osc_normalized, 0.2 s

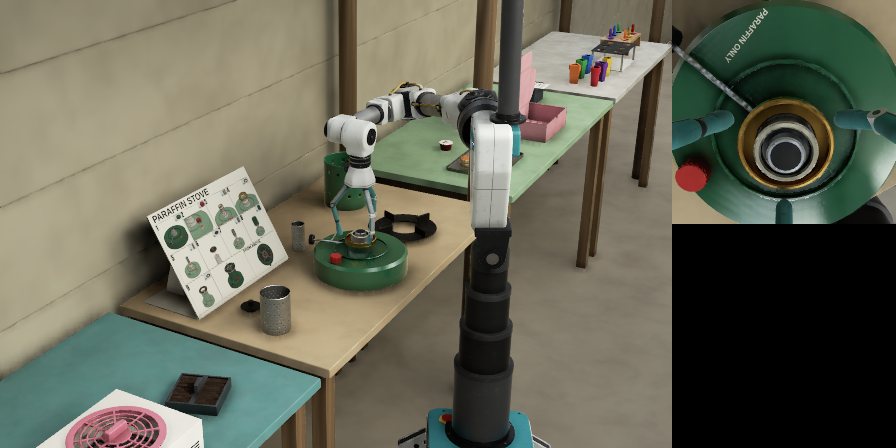R 353 -201 122, 0 0 -100, -100 0 0, 97, tips 0 -55 199, 47 27 200, -48 28 200. Base. Camera 224 2325 1288, 7 -91 -41, -100 -7 -1

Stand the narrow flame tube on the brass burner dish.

[0.159, -0.106, 0.170, 0.000, 0.000, 0.000, 0.14, 0.000, 0.044, 0.000, -0.036, -0.022, 0.000, 0.035, -0.021, 0.000, 0.000, 0.000, 0.000]
